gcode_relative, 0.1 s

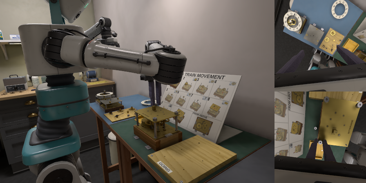R 427 -160 134, 0 0 -100, -100 1 0, 22. L 353 239 317, 0 0 -100, 61 -79 0, 128. Base. Camera 1 -772 357, 46 86 -21, 87 -49 -7

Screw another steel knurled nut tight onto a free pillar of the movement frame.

T1 G91 G1 X-0.7 Y-0.4 Z0.0 A0.0 B0.0 C11.7 S21.7
